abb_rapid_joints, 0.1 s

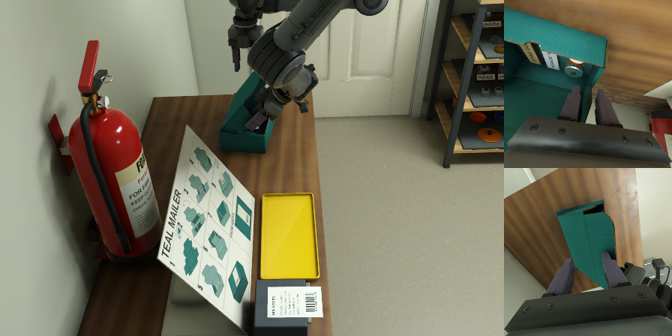R joints 0 -10 -13 98 -28 -100 -47, 411 -51 224, 1 9 -100, -100 5 -1, 52. L joints 45 22 -121 91 23 -67 102, 384 63 110, 66 -1 -75, -4 100 -5, 30. Torso joints 762. Base. Camera 99 1301 1025, 18 -74 -65, -98 -18 -7
T_ROB_R: MoveAbsJ [0.4,-9.9,-13.1,97.9,-27.7,-99.9,-46.9], vmax, fine, tool0;
T_ROB_R: g_MoveTo 51.9;
T_ROB_L: MoveAbsJ [44.9,22.4,-121.4,90.7,22.6,-67.4,101.7], vmax, fine, tool0;
T_ROB_L: g_MoveTo 29.9;
Set_torso [761.9];
Set_base [0.0,0.0,0.0];

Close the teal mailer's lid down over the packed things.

T_ROB_R: MoveAbsJ [0.3,-9.9,-13.2,98.0,-27.7,-99.8,-46.8], vmax, fine, tool0;
T_ROB_L: MoveAbsJ [42.0,33.7,-108.9,103.9,7.5,-66.7,98.2], vmax, fine, tool0;
Set_base [0.0,0.1,0.0];
